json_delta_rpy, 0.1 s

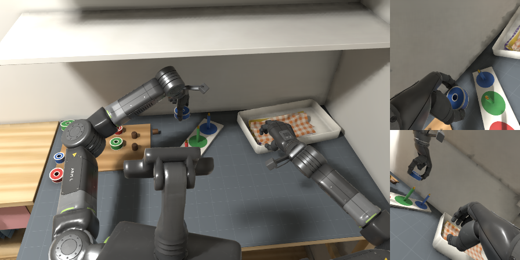R 626 -197 107, 54 30 -79, 69 38 61, 30, tips 15 24 124, 21 69 125, 4 69 125, -13 70 122, -28 72 109. L 688 107 129, 0 1 -100, -100 -4 0, 51, tips 15 -13 124, 24 -79 126, 6 -79 125, -10 -42 56, -22 -42 51. Base. Camera -198 -105 855, 73 14 -67, 19 -98 1

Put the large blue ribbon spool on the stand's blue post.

{"right": {"position": {"x": -0.1, "y": -0.3, "z": 0.0}, "grip": 0.31}, "left": {"position": {"x": 10.7, "y": -15.4, "z": -1.0}, "rotation": {"roll": 0.2, "pitch": 0.3, "yaw": 0.7}, "grip": 0.37}}
